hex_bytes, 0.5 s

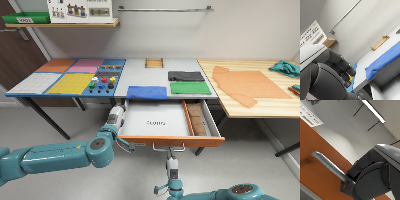R 98 614 251, 1 28 96, 0 -96 28, 0, tips 15 40 123, 20 49 124, 6 47 122. L -130 442 338, 0 79 61, 0 61 -79, 36, tips 15 -22 124, 21 -72 125, 4 -72 125. Base. Head 0 45. Camera 1292, 0 71 71, 100 0 0

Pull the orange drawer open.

800800800800800800FFF800800800800800800800800800800800800800800800A068008008008008008008008008006FC800801800800
